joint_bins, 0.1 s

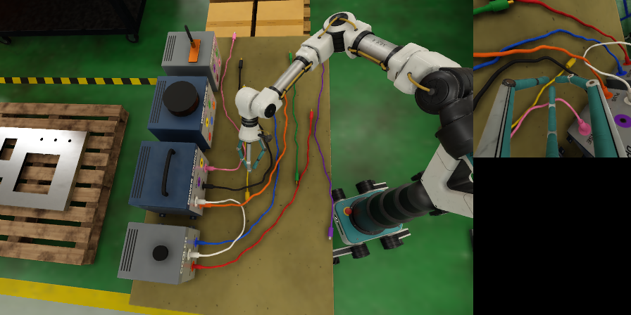R joints 27 70 -38 111 92 -61 17, 523 -298 54, 20 53 -83, 96 6 28, 15, tips 0 -14 199, 12 7 198, -12 7 198. Torso joints 408. Base. Camera 541 16 1089, 2 -34 -94, -96 27 -12

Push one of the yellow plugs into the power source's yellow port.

130 123 125 125 122 126 129 24 128 123 130 133 131 130 123 131 130 128 128 128 128
